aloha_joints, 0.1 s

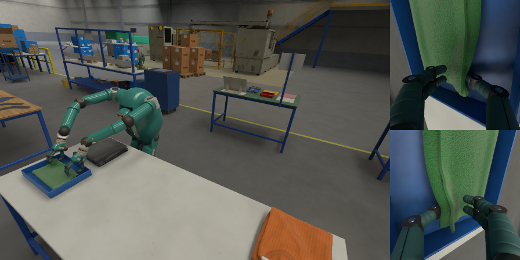R joints 98 30 -108 53 86 -34 46, 724 -104 43, 56 10 -82, 81 15 57, 31, tips 0 -24 146, 12 23 147, -12 23 147. L joints 93 34 -96 57 74 -40 47, 716 117 41, 55 -9 -83, -81 14 -56, 31, tips 0 25 146, 12 -24 147, -12 -24 147. Torso joints 469. Base. Camera 1150 1308 909, -77 -45 -45, -52 85 5
[1.620, 0.598, -1.675, 1.003, 1.285, -0.699, 0.828, 0.25, 0.000, 0.025, 0.146, 0.012, -0.024, 0.147, -0.012, -0.024, 0.147, 1.714, 0.531, -1.883, 0.929, 1.493, -0.593, 0.804, 0.24, 0.000, -0.024, 0.146, 0.012, 0.023, 0.147, -0.012, 0.023, 0.147, 0.469, 0.000, 0.000, 0.000]

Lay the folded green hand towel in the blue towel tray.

[1.620, 0.598, -1.674, 1.003, 1.285, -0.699, 0.828, 0.27, 0.000, 0.026, 0.146, 0.012, -0.025, 0.147, -0.012, -0.025, 0.147, 1.714, 0.532, -1.883, 0.930, 1.492, -0.593, 0.805, 0.26, 0.000, -0.026, 0.146, 0.012, 0.025, 0.147, -0.012, 0.025, 0.147, 0.469, 0.000, 0.000, 0.000]
